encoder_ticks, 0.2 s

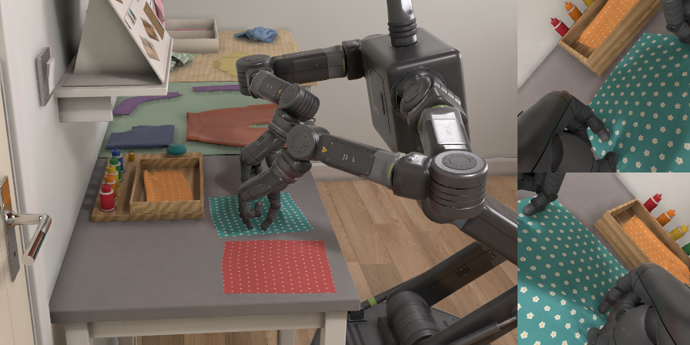R joints 94 3 -90 111 46 -93 90, 420 117 794, 0 0 -100, 96 26 0, 9, tips 17 30 123, 16 65 124, 7 43 70, -10 40 62, -21 40 56. L joints 49 81 -41 131 64 -60 33, 438 295 794, 0 0 -100, -95 32 0, 4, tips 16 -35 122, 16 -65 124, 7 -44 69, -10 -40 62, -21 -39 55. Torso joints 155. Base. Camera 579 1683 1478, -9 -92 -38, -99 10 0
3121,2085,1027,3309,2570,989,3077,9,17,30,123,16,65,124,7,43,70,-10,40,62,-21,40,56,2611,2970,1581,3535,2774,1364,2418,4,16,-35,122,16,-65,124,7,-44,69,-10,-40,62,-21,-39,55,155,0,0,2048

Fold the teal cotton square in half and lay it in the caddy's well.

3126,2083,1034,3306,2578,984,3072,13,15,27,124,16,68,125,7,43,69,-10,40,61,-21,40,55,2619,2972,1587,3538,2786,1350,2416,22,15,-21,125,14,-76,126,7,-43,73,-10,-40,64,-21,-39,58,155,0,0,2048
